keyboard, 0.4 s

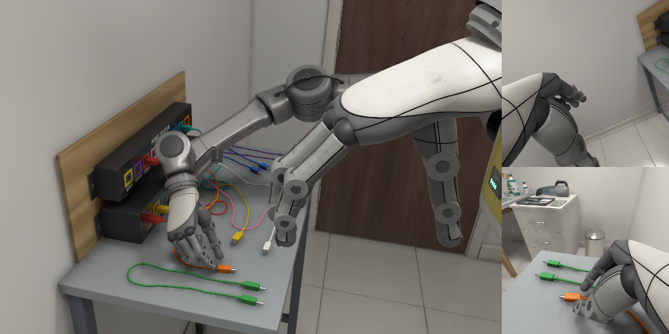R -51 558 689, 54 82 -17, -30 0 -96, 7, tips 16 34 135, 17 67 135, 7 47 80, -11 44 71. L 97 189 286, 0 100 0, 100 0 -8, 104, tips 9 10 133, 25 -112 135, 6 -113 135, -11 -113 131. Base. Camera 585, 2 46 89, 100 -4 0

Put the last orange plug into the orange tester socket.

R> d3 s2 e3 z6 thumb 0 -1 0
